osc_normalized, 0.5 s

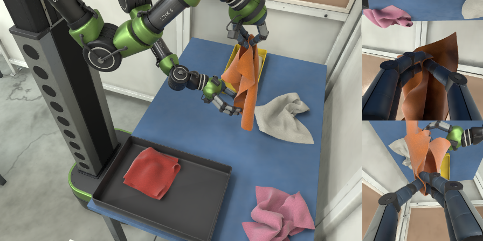R 604 -17 443, 14 37 -92, -99 14 -9, 0, tips 0 -5 145, 12 2 147, -12 5 148. L 607 3 155, 90 -36 -26, 37 93 0, 0, tips 0 7 146, 12 -4 146, -12 -4 148. Base. Camera 682 -713 892, -24 61 -75, 93 37 0

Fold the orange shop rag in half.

[-0.027, -0.138, -0.179, 0.013, -0.135, -0.124, 1.00, 0.000, 0.000, 0.000, 0.000, 0.000, 0.000, 0.000, 0.000, 0.000, -0.032, 0.186, 0.147, 0.125, 0.222, -0.154, 1.00, 0.000, 0.000, 0.000, 0.000, 0.000, 0.000, 0.000, 0.000, 0.000, 0.000, 0.000, 0.000]
